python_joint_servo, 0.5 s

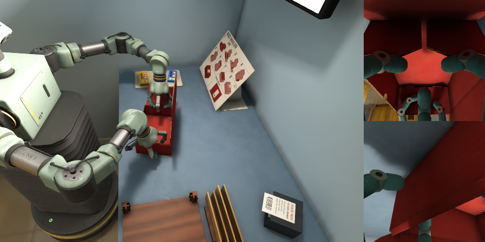R joints 91 26 -94 100 -127 83 137, 557 -47 48, 28 20 -94, -11 98 18, 54, tips 0 -35 136, 31 20 137, -29 17 136. L joints 87 41 -83 88 -107 94 47, 550 165 77, 1 -37 -93, 87 46 -17, 45, tips 0 30 133, 26 -15 133, -26 -15 133. Torso joints 285. Base. Camera 651 -631 870, 1 67 -74, 100 4 5
right.servo_j([1.582, 0.459, -1.649, 1.741, -2.220, 1.449, 2.398])
right.gripper.move(0.054)
right.move_thumb(0.000, -0.035, 0.136)
right.move_index(0.031, 0.020, 0.137)
right.move_middle(-0.029, 0.017, 0.136)
left.servo_j([1.514, 0.716, -1.449, 1.542, -1.860, 1.638, 0.827])
left.gripper.move(0.045)
left.move_thumb(0.000, 0.030, 0.133)
left.move_index(0.026, -0.015, 0.133)
left.move_middle(-0.026, -0.015, 0.133)
torso.move(0.285)
base.move(0.000, 0.000, 0.000)

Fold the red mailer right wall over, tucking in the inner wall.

right.servo_j([1.634, 0.457, -1.746, 1.928, -2.576, 1.517, 2.641])
right.gripper.move(0.064)
right.move_thumb(0.000, -0.041, 0.143)
right.move_index(0.035, 0.017, 0.146)
right.move_middle(-0.036, 0.021, 0.143)
left.servo_j([1.487, 0.718, -1.447, 1.537, -1.857, 1.615, 0.822])
left.gripper.move(0.048)
left.move_thumb(0.000, 0.031, 0.135)
left.move_index(0.033, -0.012, 0.136)
